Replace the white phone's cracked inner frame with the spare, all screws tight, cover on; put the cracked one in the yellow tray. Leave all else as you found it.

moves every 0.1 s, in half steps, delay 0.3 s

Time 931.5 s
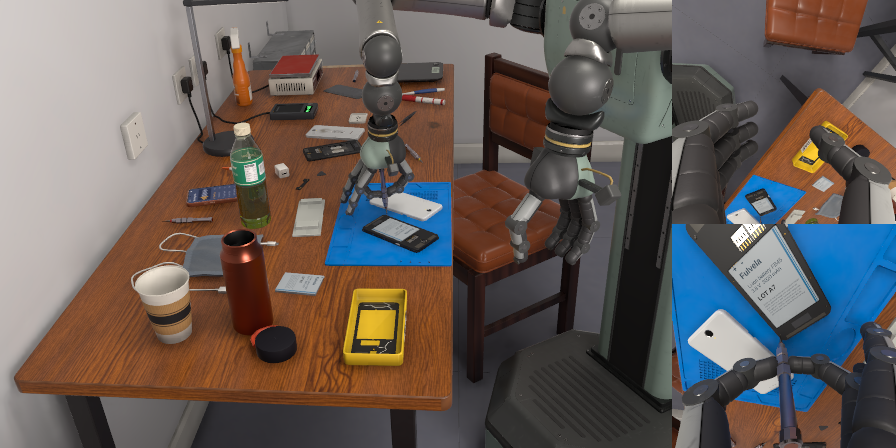C530 R511673586497599511404500474005t500487629i523581644m500510631r477581644e514579647 L563636465484598493411483459053t500536645i523466646m500466646r477466646e641552442

R504496498500384500500
R504498500498384499500e508490518
R504500500498382499500
R504498500498382499500
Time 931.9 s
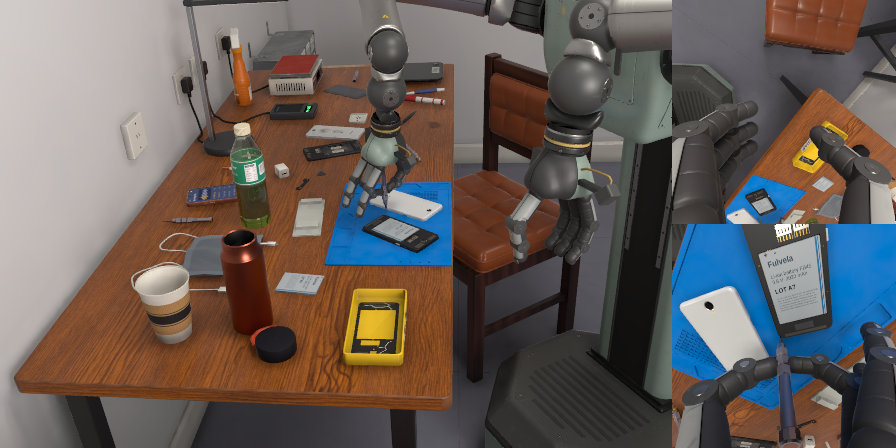C530 R511672586491599508434500425005t500487629i523581644m500510631r477581644e515574647 L563635464484598493411483459053t500536645i523466646m500466646r477466646e641552442

R506500501500382500500e509500536
R505500503499382502500
R505498503497382501500e514498531
R505498503498382499500
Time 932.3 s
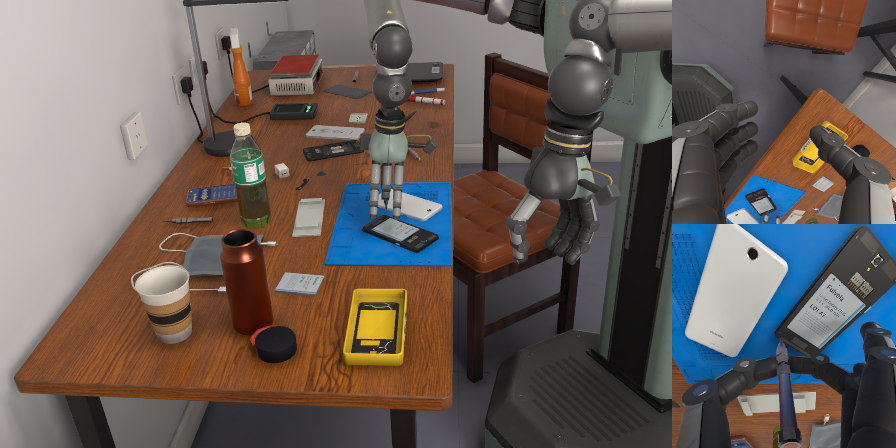C530 R512672585489599497527500404005t500487629i523581644m500510631r477581644e517573654 L563635465484598493411483459053t500536645i523466646m500466646r477466646e641552442

R502498504500382500500
R501498505500382500500
R501498505499382502500e506494510
R501498505497382501500
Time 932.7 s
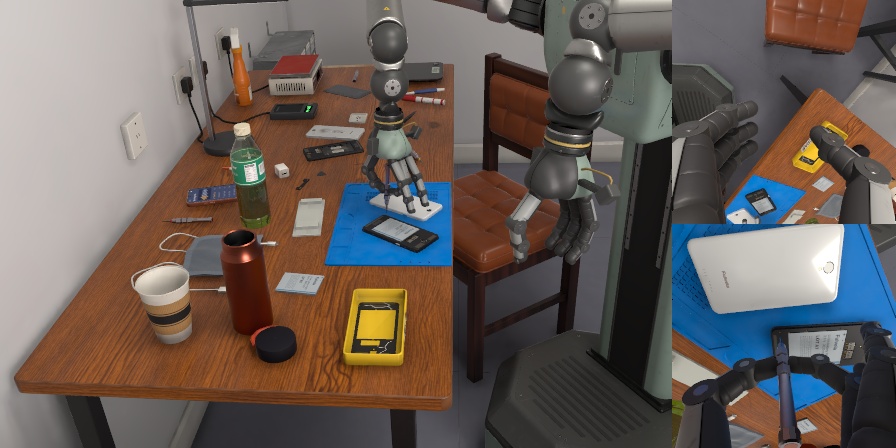C530 R513672586496599489592500461005t500487629i523581644m500510631r477581644e520573661 L563635465484598493411483459053t500536645i523466646m500466646r477466646e641552442

R501498503500382500500
R500500504500380500500e494484475
R498500503500382500500
R498498503499382502500e489500475
